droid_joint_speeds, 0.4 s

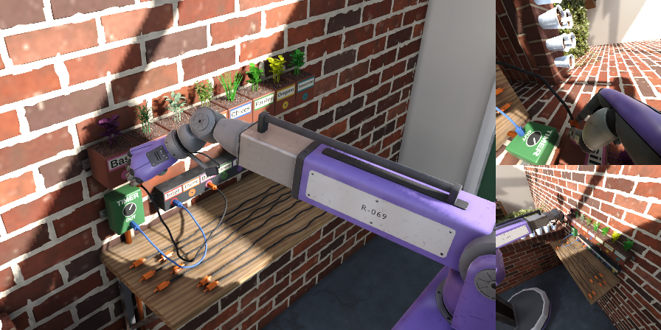R joints -9 94 111 37 -51 -106, 772 190 264, 71 -5 -71, 7 100 0, 0, tips 16 38 122, 16 61 122, 7 33 70, -8 29 64, -17 31 56. Torso joints 711. Base. Camera -41 696 878, 58 -62 -53, -73 -68 0

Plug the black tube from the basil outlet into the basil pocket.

[0.00, 0.00, 0.010, 0.00, 0.00, 0.00, 1.00, -0.008, -0.037, 0.024, -0.009, 0.039, 0.020, 0.000, -0.002, -0.001, 0.000, 0.000, 0.000, 0.000, 0.000, 0.000, 0.000, 0.000, 0.000, 0.000]
